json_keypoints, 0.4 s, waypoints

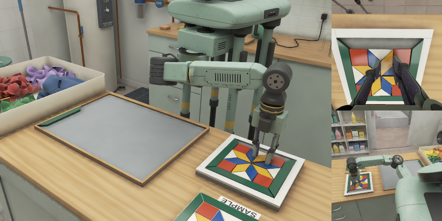R 451 487 45, 0 0 -100, -17 99 0, 30. Base. Camera 1187 822 576, -62 -64 -46, -72 69 1
{"arm": {"points": [450.4, 487.3, 165.1, 455.1, 462.8, 45.1, 446.6, 512.1, 45.2]}, "base": [0.0, 0.0, 0.000]}

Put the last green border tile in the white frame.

{"arm": {"points": [450.2, 487.2, 164.8, 456.1, 455.4, 44.7, 445.1, 519.5, 44.8]}}
